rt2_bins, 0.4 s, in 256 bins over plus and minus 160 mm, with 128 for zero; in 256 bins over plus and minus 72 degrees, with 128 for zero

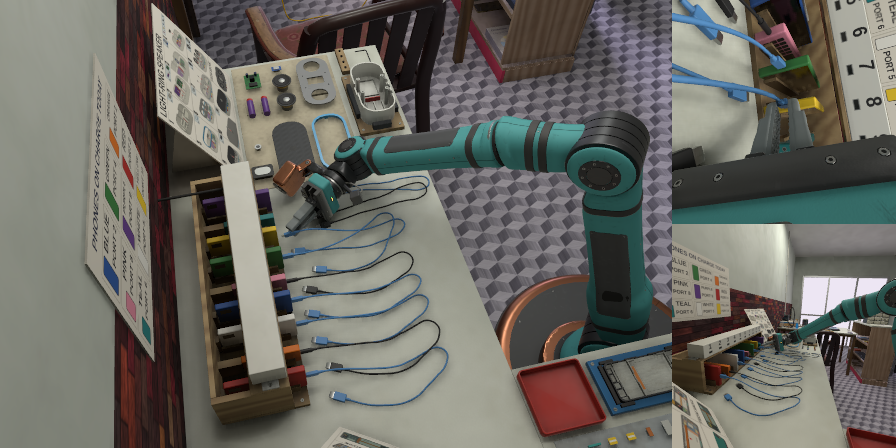R 698 -445 904, 88 43 -20, 22 1 98, 11. Camera 889 310 1964, -21 -55 -81, -92 39 -3

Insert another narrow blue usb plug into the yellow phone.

0 136 127 128 128 128 128 255
